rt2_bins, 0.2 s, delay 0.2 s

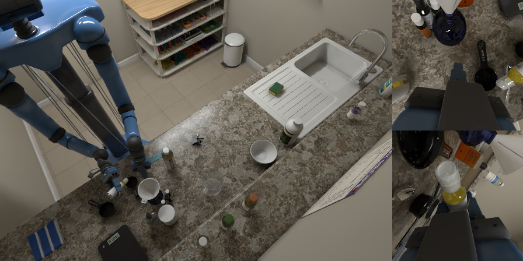R 578 -95 100, 98 -12 -17, 21 62 76, 41. L 594 58 61, 51 -23 -83, -42 -91 -1, 0. Base. Camera 1103 79 1215, -43 28 -86, 61 79 -4

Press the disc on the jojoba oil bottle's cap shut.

0 129 132 132 108 129 132 147 128 128 128 128 128 128 253 128 128 128
